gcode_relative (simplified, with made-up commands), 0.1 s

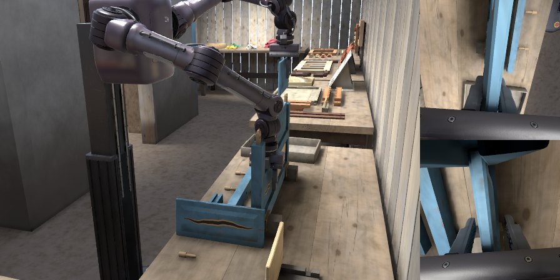R 500 -12 123, 0 0 -100, 100 -1 0, 42. L 499 332 448, 0 0 -100, -100 0 0, 18. Base. Camera 725 -1276 692, -30 90 -30, 95 31 -3

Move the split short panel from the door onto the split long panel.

T1 G91 G1 X0.0 Y0.0 Z0.0 A0.0 B0.0 C0.0 S1.8
T2 G91 G1 X0.0 Y0.0 Z0.0 A0.0 B0.0 C0.0 S0.2
